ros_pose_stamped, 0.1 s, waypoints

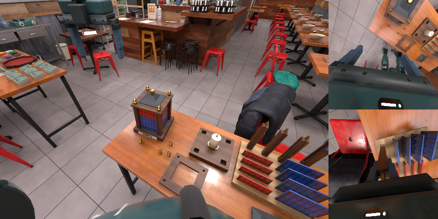R 501 -549 210, 1 -1 -100, -92 39 -1, 24. L 477 263 510, 0 0 -100, 0 -100 0, 110. Base. Camera 112 14 647, 74 13 -66, 17 -99 0
right_pose: {position: {x: 0.5013, y: -0.5486, z: 0.2100}, orientation: {x: -0.554, y: 0.832, z: -0.004, w: 0.000}}
right_gripper: {position: 0.0236}
left_pose: {position: {x: 0.4765, y: 0.2630, z: 0.5100}, orientation: {x: 1.000, y: 0.000, z: 0.000, w: 0.000}}
left_gripper: {position: 0.1100}
base: {forward: 0.0000, left: 0.0000, turn_left: 0.000}

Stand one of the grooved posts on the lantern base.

right_pose: {position: {x: 0.4855, y: -0.5240, z: 0.2769}, orientation: {x: -0.554, y: 0.832, z: -0.003, w: 0.000}}
right_gripper: {position: 0.0004}
left_pose: {position: {x: 0.4764, y: 0.2631, z: 0.5093}, orientation: {x: 1.000, y: 0.000, z: 0.000, w: 0.000}}
base: {forward: -0.0002, left: 0.0000, turn_left: 0.000}
